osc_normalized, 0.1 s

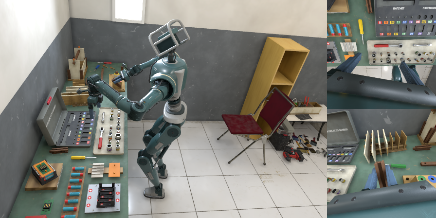R 476 -191 156, 79 35 -51, 44 -89 7, 23. L 415 421 273, 0 -1 -100, 1 -100 1, 110. Base. Camera -45 1578 1143, 4 -83 -56, -99 -12 11

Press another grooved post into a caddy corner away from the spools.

[-0.013, -0.038, 0.018, 0.022, -0.037, -0.006, 1.00, 0.000, 0.000, 0.000, 0.000, 0.000, 0.000, -1.00, 0.000, 0.000, 0.000]
